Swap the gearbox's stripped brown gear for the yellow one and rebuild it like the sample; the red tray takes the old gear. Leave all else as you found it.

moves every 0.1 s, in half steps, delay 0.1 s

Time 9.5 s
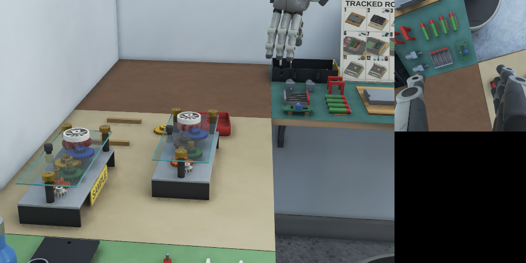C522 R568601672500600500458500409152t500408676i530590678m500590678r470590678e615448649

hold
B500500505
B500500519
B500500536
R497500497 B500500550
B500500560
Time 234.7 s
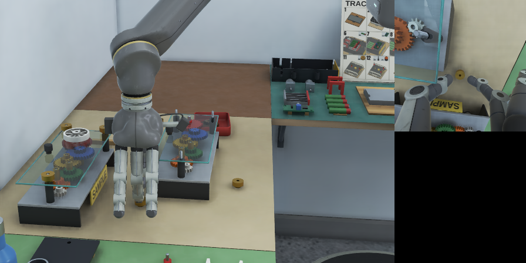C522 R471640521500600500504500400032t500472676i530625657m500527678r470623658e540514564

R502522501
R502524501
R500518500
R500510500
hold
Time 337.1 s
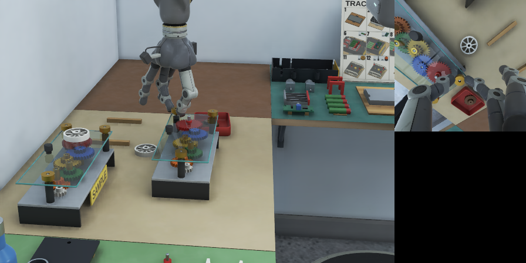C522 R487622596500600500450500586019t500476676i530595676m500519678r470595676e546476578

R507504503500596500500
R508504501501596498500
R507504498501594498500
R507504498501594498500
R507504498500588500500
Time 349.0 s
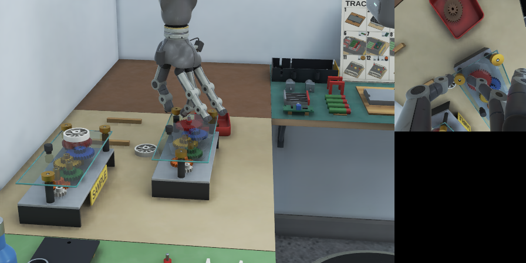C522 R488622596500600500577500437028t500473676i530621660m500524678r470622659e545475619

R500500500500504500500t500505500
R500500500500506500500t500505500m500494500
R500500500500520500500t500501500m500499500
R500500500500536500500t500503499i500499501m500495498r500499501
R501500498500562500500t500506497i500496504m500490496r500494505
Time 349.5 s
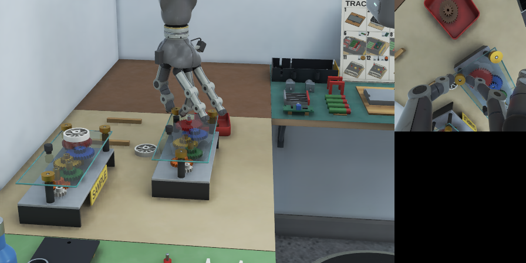C522 R488622596500600500569500428023t500475676i530625657m500521679r470625657e544475618

R500500500500584500500t500508497i500492506m500487495r500493506
R500500500500594500500i500492507m500489496r500492506
R500498500500596500500t500508497i500492506m500489496r500492506
R500498500500596500500i500492506r500492506
R500500500500594500500i500491506r500492505
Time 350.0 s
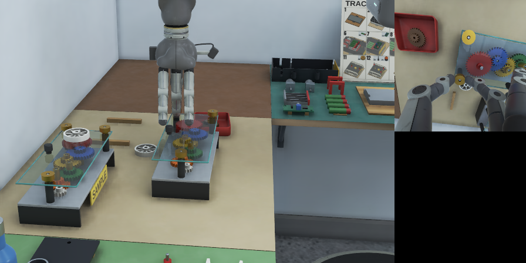C522 R488622596500600500494500400020t500476676i530615665m500520678r470615664e544473611

R500498500500594500500r500492505
R494498500502598501500t500507498m500488496r500492505
R496498500503598499500i500507496r500492505
R497498503502598501500r500492505
R497500503500596500500r500491504
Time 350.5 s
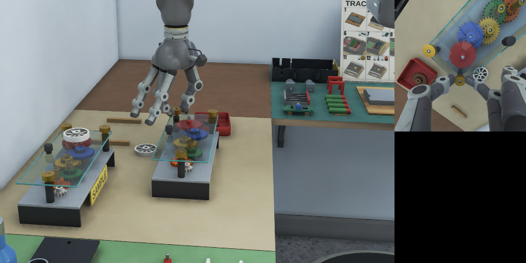C522 R488622596500600500417500444020t500477676i530603673m500520678r470604672e544472600

R499498504500594500500r500492504
R499500504500594500500
R500500504502596501500
R500498504502596501500
R502500505500596500500e505506453
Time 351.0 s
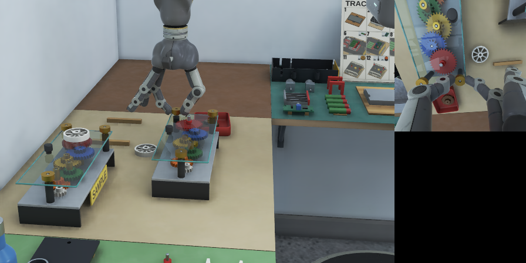C522 R487622596500600500406500533020t500477676i530607671m500520678r470595676e545473590

R502500505500594500500
R503500503500594500500
R505500504500594500500
R506500502500596500500
R506500502501596498500
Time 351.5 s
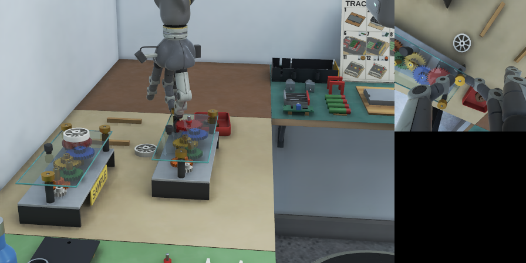C522 R487622596499600500478500598020t500476676i530607671m500520678r470595676e546476575

R506500500501594498500
R504500500500594500500
R507500498500596500500
R505500498500596500500
R505500498500588500500
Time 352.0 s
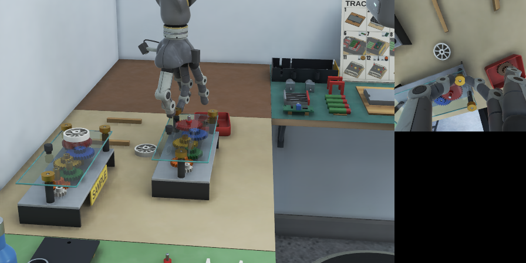C522 R487622597500600500557500582020t500476676i530607671m500520678r470595676e548481566

R503500497500554500500
R503500497
hold
hold
R504500495499494497500t500504499i500501500m500494498
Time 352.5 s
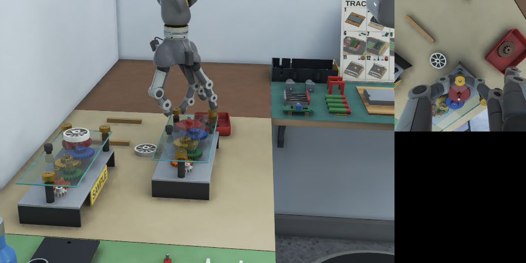C522 R487622597499600501581500558020t500476676i530607671m500520678r470595676e549484560

R504500495499484497500t500499500m500499500
R503500497500450500500t500498500m500501500
R503500497500416500500t500497500i500500501m500503500
R503500499500402500500t500497500i500498502
R500500500500402500500t500498500i500499501
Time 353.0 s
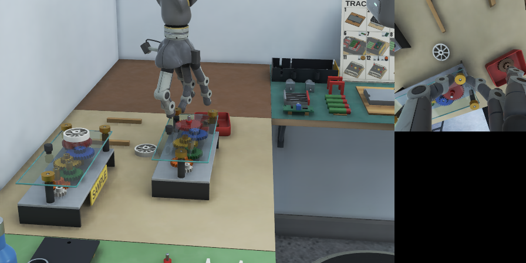C522 R488622596500600500547500588026t500474676i530608670m500523678r470595676e548481564

R500500500499402497500
R502500501501402498500i500504497m500501500r500504498
R499500502500402500500i500504497r500506497
R500500500498402499500
R500500500498404499500i500507495r500510495
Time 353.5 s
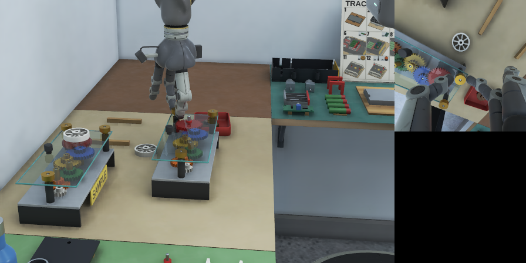C522 R488622596500600500456500590028t500473676i530605672m500524678r470598675e546476577

R500500500500404500500
R500500500500402500500i500506496r500512493
R502500501500402500500i500512491r500510493
R499500502500404500500
R500500500501404498500r500504497
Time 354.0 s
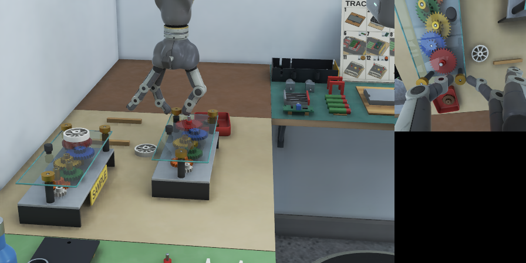C522 R488622596500600500401500516028t500473676i530611668m500524678r470612667e545473589

R500500500501404498500
R500500500500404500500i500505496r500504497
R500500500500402500500i500505496
R502500501500404500500i500505496r500505496
R500500500500404500500i500505496r500505497
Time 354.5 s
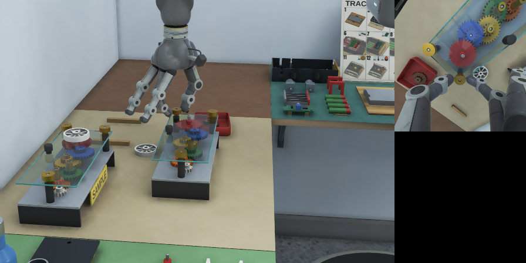C522 R488622596500600501436500423028t500473676i530616664m500525678r470618662e544472602

R500500500500404500500i500505496
R502500501500404500500i500505496r500503498e500504534
R502502501501404498500i500504496
R500500500501402498500r500501499
R500500500500402500500i500503497r500501499
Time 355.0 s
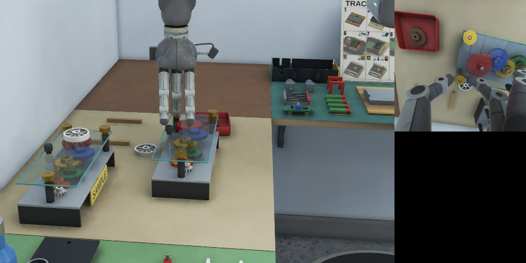C522 R488622596500600501515501401028t500473676i530621660m500524678r470623659e544473611

R502500501498404499500i500505496
R502500501500412500500r500503497
R500500500500446500500
R500500500500482500500
Rr500504496
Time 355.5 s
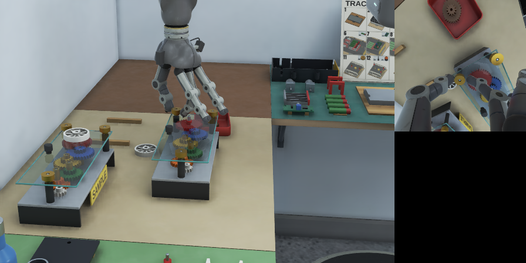C522 R488622596500600500577500436028t500473676i530625657m500524678r470622660e544476619

R500500500
hold
hold
Rm500501500
R499500497
hold
R500500500
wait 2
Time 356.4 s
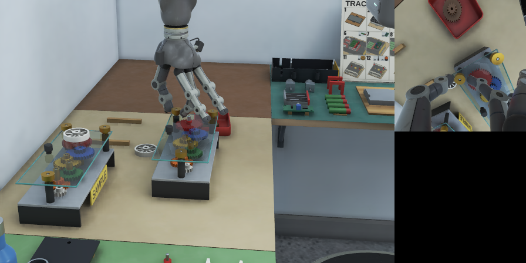C522 R488622596500600500576500435029t500473676i530625657m500525678r470622660e544476619

R500500500500502500500t500505500m500495500r500503497
R500500500500506500500
R500500500500520500500t500505500m500495500
R500500500500536500500t500499500m500495500
R500500500500562500500t500502499i500499501m500497499
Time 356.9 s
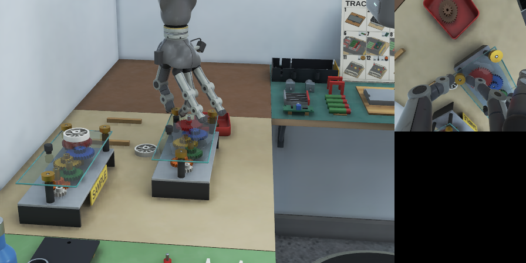C522 R488622596500600500569500427022t500476676i530625657m500521678r470621660e544476619

R500500500500586500500t500505498i500496503m500493497r500501499
R498500499500594500500t500510497i500493506m500490496r500497503
R498500499500594500500i500493506m500489496r500493505
R498500499500596500500i500492506r500492506e500492455
R498500499502596501500i500492506r500492506
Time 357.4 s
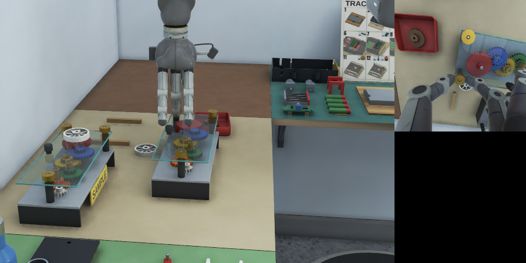C522 R488622596500600500484500401021t500476676i530618663m500520678r470615665e544473609

R498498499502594501500i500492506r500492505
R497500501502596501500i500492506r500492505
R498500499503596499500t500508497i500492505r500493504
R500500500502596501500i500492505r500493504
R500500500500596500500i500493504r500493504
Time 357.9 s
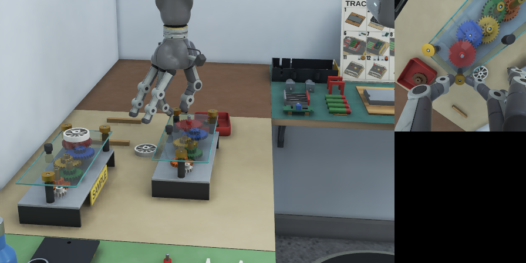C522 R487622596500600500412500453020t500476676i530607671m500520678r470604672e544472598

R499500502500594500500i500493504r500494503
R499500502500594500500
R500500500500594500500i500495502r500497501
R500500500500596500500r500497501
R500500500500596500500i500497501r500497501
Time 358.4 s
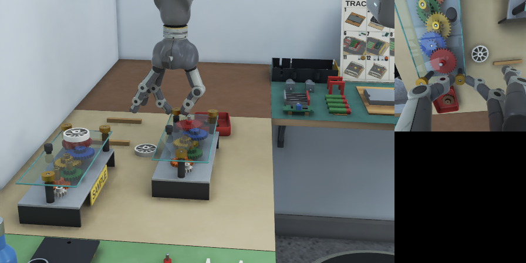C522 R487622596500600500406500534020t500476676i530599675m500520678r470597675e545473589

R502500501500594500500i500496501
R502500501500594500500
R502500501500596500500
R502500501500594500500
R503500499500594500500
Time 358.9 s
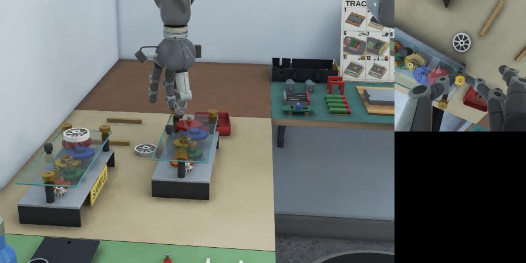C522 R487622597500600500479500598020t500476676i530594676m500520678r470595676e546476576

R503500499500594500500
R503500499500594500500
R501500498500596500500
R501500498500596500500
R501500498500588500500
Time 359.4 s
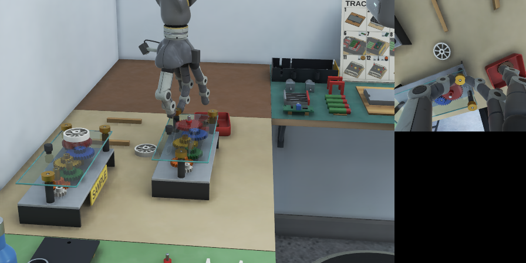C522 R487622597500600500566500576020t500477676i530594676m500520678r470595676e548482564

R501500498500552500500
R501500498500518500500
hold
hold
R501500498500492500500t500505498m500491497
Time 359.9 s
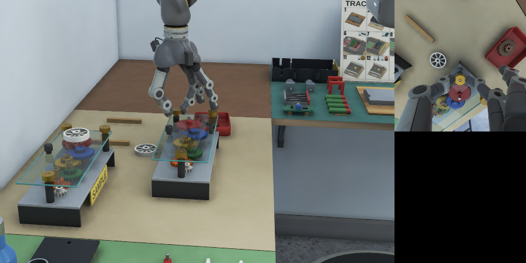C522 R488622597500600500582500557020t500477675i530594676m500521678r470595676e548484561

R501500498500482500500t500502499m500497499
R501500498500450500500t500499500m500501500
R500500500500418500500t500497500m500502500
R499500502500402500500t500497500m500502500
R499500502500400500500
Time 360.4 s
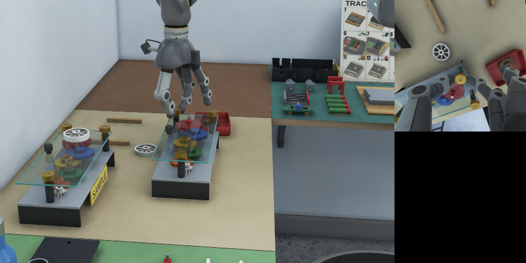C522 R488622596500600500548500588025t500475675i530594676m500523678r470595676e548481565

R500500500500402500500t500498500i500504498m500501500r500504498
R500500500500402500500
R500500500501402498500
R499500502501404498500
R499500502500402500500
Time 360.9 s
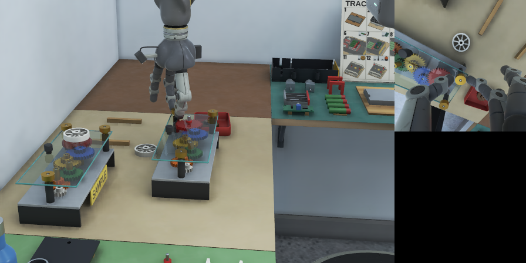C522 R487622596500600501456499590027t500474675i530597674m500524678r470598674e546476577

R500500500498402499500e496490539
R500500500498404499500
R500500500500404500500i500510495r500511494
R500500500500402500500i500515492r500513492
R500500500500402500500r500512493
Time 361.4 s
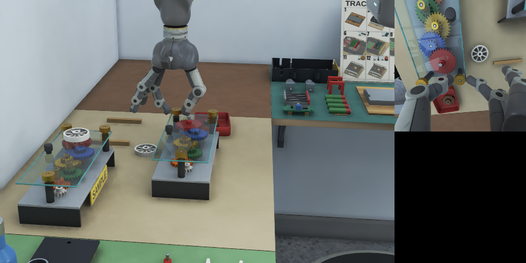C522 R487622596500600500401500516027t500473675i530602672m500524678r470604672e545473589

R499500502500404500500t500500501
R500500500500404500500
R500500500500402500500
R502500501500402500500
R502500501500402500500
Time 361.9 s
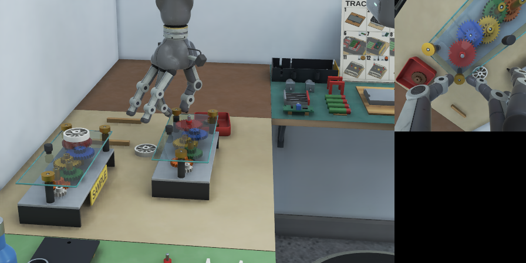C522 R487622596500600500437500422028t500473676i530612666m500524678r470613666e544472602

R500500500500404500500i500502499r500502499
R500500500501404498500i500505497m500501500r500505497
R505504498501402498500i500503498r500505497
R501500498500402500500i500505496r500505496
R502500501500402500500i500506495r500502498
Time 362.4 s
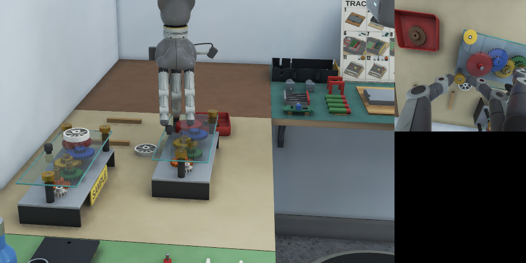C522 R487622596500600500516500401028t500473676i530617663m500525678r470619662e544474611

R502502501500402500500i500505496r500505496
R500500500500410500500r500503497
R500500500500444500500i500502498r500503497
Rt500499500r500505496
R500500500i500502498r500505496
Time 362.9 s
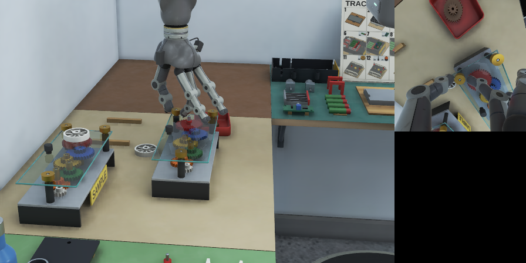C522 R488622596500600500578500438028t500473676i530623659m500525678r470616664e544476620

hold
Rr500505496
Rr500504496
Rt500506500m500495500
R500500500500504500500
R500500500500514500500m500495500
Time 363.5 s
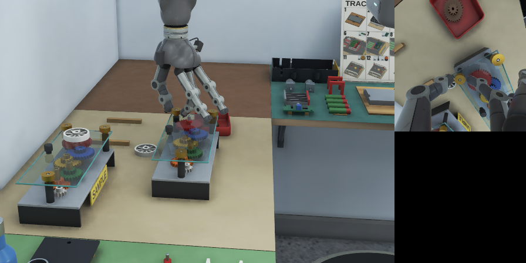C522 R488622596500600500578500437028t500473676i530624657m500524678r470622660e544476620

R501500498500526500500t500500499m500499500
R501500498500548500500t500504498i500499501m500495498r500503497
R500500500500574500500t500507498i500494505m500491497r500500499
R500500500502590501500t500510497i500493506m500488496r500496503
R500500500502596501500i500492506m500489496r500493505e500490455
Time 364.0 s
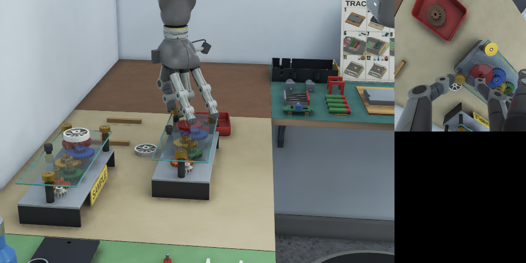C522 R488622596500600500548500412021t500476676i530623658m500521678r470620662e544475616

R501500498500596500500i500492506r500494504
R498502499500596500500i500492506r500493506
R498500499503596499500i500492505r500498501
R498500499502596501500i500492505r500501499
R494504500504598500500i500492505r500499500
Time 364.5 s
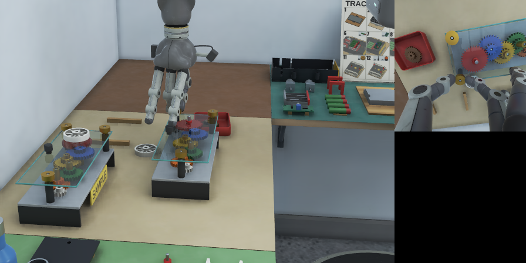C522 R488622596500600499452499412020t500477676i530610668m500520678r470608670e544473605

R496502500503596499500i500492505r500495503
R497502501502596501500i500492505r500494503
R497502501502596501500i500492504r500494503
R497502503500596500500
R499502504500596500500r500495502
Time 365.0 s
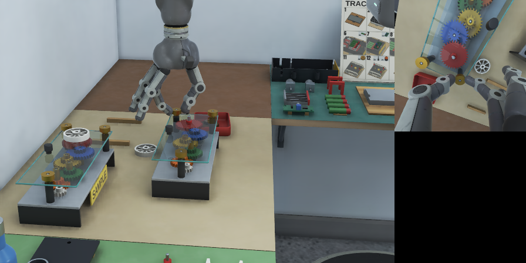C522 R488622596500600500401500486020t500477676i530598675m500520677r470602673e545473594

R499502504500596500500i500497501r500495502e503506452
R501502503500594500500r500495502
R501502503500594500500
R501502503500596500500
R501502503502596501500
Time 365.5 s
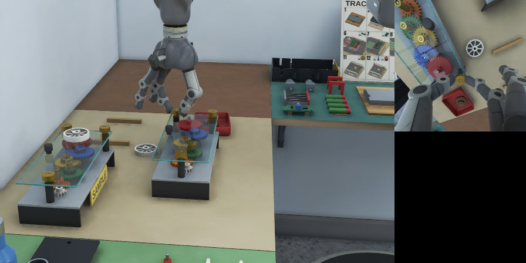C522 R487622596500600500423500564020t500477676i530594676m500520677r470596675e545474584

R503502503500594500500
R504502501500594500500
R506502502501596498500
R503500499500596500500
R500502500500594500500
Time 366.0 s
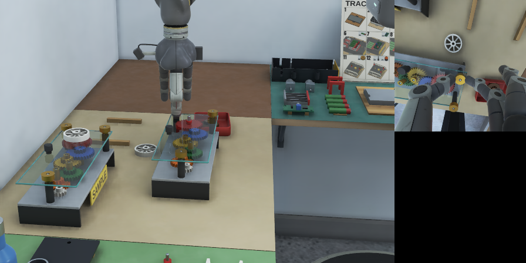C522 R488622597500600500504500600020t500477676i530594676m500521677r470596676e547478572

R500502500500594500500
R500500500502596501500
R500500500502574501500
R500500500500534500500
hold
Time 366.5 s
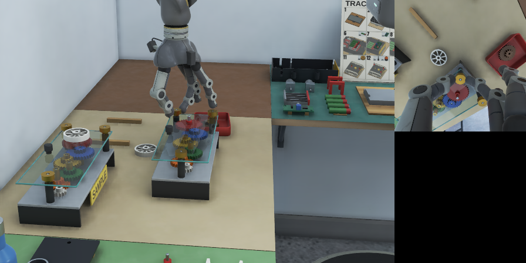C522 R488622596500600500578500562021t500477676i530594676m500521678r470596676e549484561

hold
hold
Rt500504499m500494498
R499498502t500499500m500499500
Rt500498500m500501500
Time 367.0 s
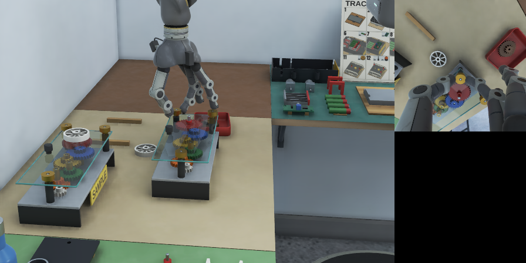C522 R488622596500600500580500560021t500477676i530594676m500522678r470596676e549484561

R499494502t500497500m500503500
R500484500t500496500m500504500
R501474498
R501482498t500497500i500511494r500511495
R500494500i500517491r500517491
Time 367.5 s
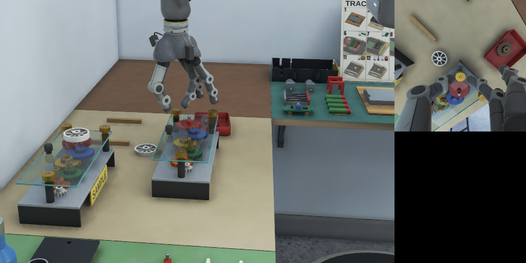C522 R487618596500600500580500560030t500473676i530594676m500526678r470596676e550482560

Ri500517491r500517490
Ri500516490r500516489
R496498499500494500500t500496500i500514490m500504500r500514490
R472492490500460500500t500488500i500512491m500512500r500510492
R446492480500424500500t500481500m500519500r500506495
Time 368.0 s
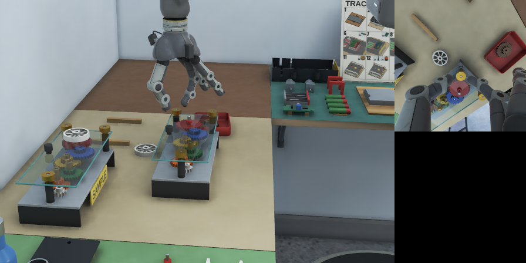C522 R485617595500600500572500570038t500468676i530621660m500530678r470623659e549481562

R427516473500410500500i500503497
R423548471500406500500r500504497
R442578478500406500500i500502498r500502498
R466594487499408502500i500504496
R487582495497418501500
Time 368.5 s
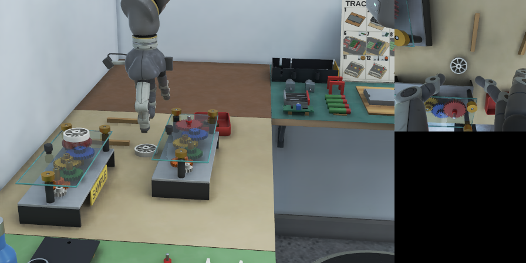C522 R469630590501600501499499600069t500453676i530621660m500545678r470624658e542493570

R496558499497432501500r500502498
R500530500499462504500
R500510500i500503497
R500500500499500502500
hold
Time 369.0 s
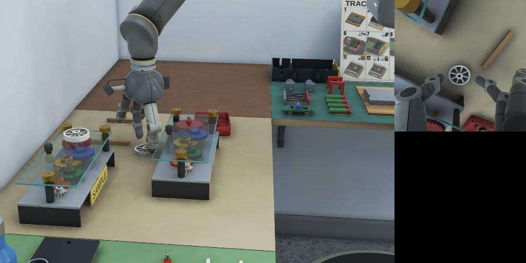C522 R468640589500600500459500591069t500453676i530621660m500545678r470623659e537502576

R500500500500504500500
R503502499500516500500i500503497
R504506500500526500500
R503512499500518500500
R500518500i500503497
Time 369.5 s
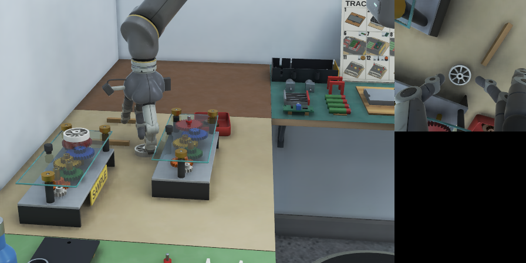C522 R469641589500600500471500596069t500453676i530620661m500545678r470623659e537502575

R500520500
R500516500500500500500
R500508500i500503497
R502504501
Ri500503497
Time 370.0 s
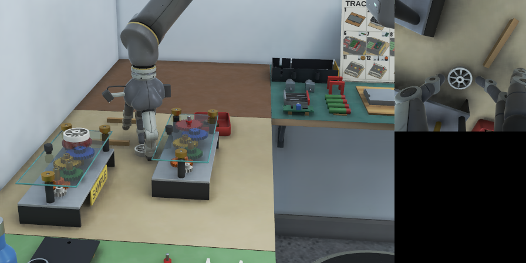C522 R468645589500600500472500596069t500453676i530618663m500545678r470623659e537506575

Ri500503497
Rt500504500i500507493m500496500r500502498
Rt500505500m500495500
R500502500
Rt500505500m500495500
Rt500505500m500495500
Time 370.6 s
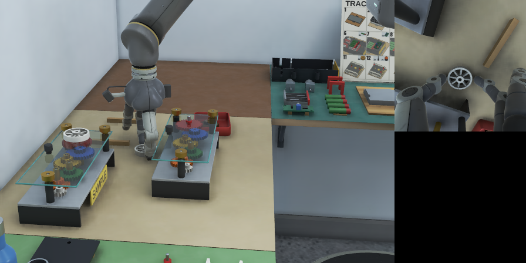C522 R469645589500600500471500596062t500456676i530619662m500542678r470622660e537506575

Rt500505500m500495500
Rt500505500m500495500
Rt500506500m500495500
Rt500501500m500499500
Rt500506498i500504496m500491498r500501499
Rt500512497i500501499m500482495r500498502
R500496500t500516496i500497503m500475493r500494505
R500490500i500495504r500492506
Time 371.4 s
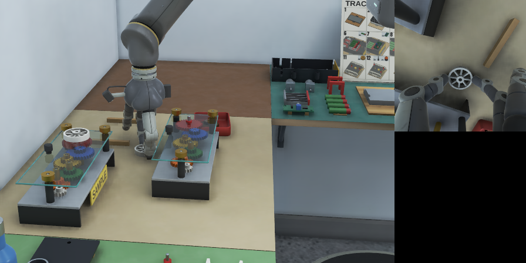C522 R469645589500600500471500596052t500462676i530618663m500536678r470621661e537506575

R500484500t500517496i500494504m500476494r500491507
R500482500i500494504r500493505
R500488500i500495503r500493505
Ri500493504r500496503
Ri500493504r500496502
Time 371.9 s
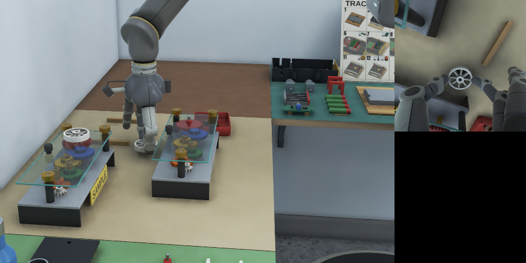C522 R469642589500600500472500596050t500462676i530609669m500536678r470609669e537503575

Rt500516496i500493504r500499500
R500494500i500494503
R500472500
R500446500500498500500i500496502
R502422501500484500500i500496502
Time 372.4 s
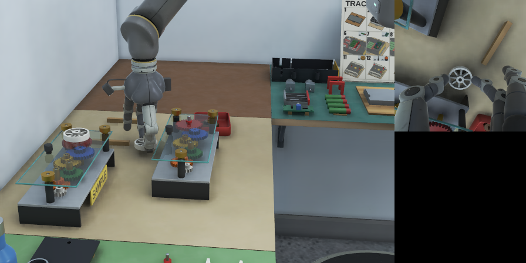C522 R469639589500600500472500596050t500462676i530600674m500536678r470602674e538501575

R506408500500466500500
R522408498501448498500e528416504
R543418494501436498500e534412506
R568442489501430498500i500498501
R585468489501428498500
